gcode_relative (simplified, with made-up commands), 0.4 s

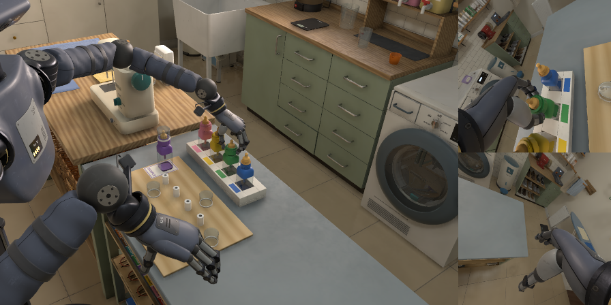R 474 -385 378, 0 0 -100, 100 0 0, 96, tips 15 -12 123, 21 106 124, 4 106 125, -13 107 122, -28 104 102. L 625 335 141, 0 0 -100, -92 40 0, 39, tips 16 -19 124, 24 -73 125, 6 -73 125, -10 -43 56, -22 -42 51. Base. Camera 507 -902 987, 7 82 -57, 100 -6 4

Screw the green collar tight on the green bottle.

T2 G91 G1 X-0.1 Y0.4 Z0.6 A0.1 B-0.1 C-30.8 S24.3
T2 M100 (thumb) 0.1 0.2 -0.1
T2 M100 (index) -0.2 -1.2 0.1
T2 M100 (middle) 0.0 -0.9 -0.1
